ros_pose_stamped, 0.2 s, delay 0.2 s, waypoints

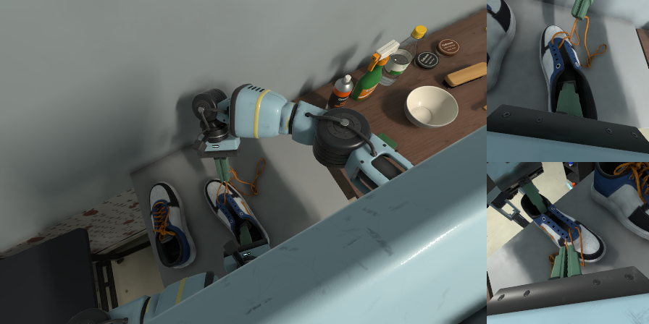R 528 -44 114, -58 36 -73, 61 79 -10, 3. L 374 2 82, 64 -24 -73, -34 -94 2, 0. Base. Camera 307 -37 744, 33 -11 -94, -59 -80 -11
right_pose: {position: {x: 0.5278, y: -0.0443, z: 0.1139}, orientation: {x: -0.318, y: -0.873, z: -0.077, w: 0.361}}
right_gripper: {position: 0.0030}
left_pose: {position: {x: 0.3738, y: 0.0017, z: 0.0817}, orientation: {x: 0.916, y: -0.156, z: 0.363, w: 0.072}}
left_gripper: {position: 0.0000}
base: {forward: 0.0000, left: 0.0000, turn_left: 0.000}

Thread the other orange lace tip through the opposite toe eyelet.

right_pose: {position: {x: 0.5275, y: -0.0422, z: 0.1123}, orientation: {x: -0.318, y: -0.873, z: -0.076, w: 0.361}}
right_gripper: {position: 0.0060}
left_pose: {position: {x: 0.3737, y: 0.0016, z: 0.0814}, orientation: {x: 0.916, y: -0.156, z: 0.363, w: 0.072}}
base: {forward: 0.0000, left: 0.0007, turn_left: 0.001}
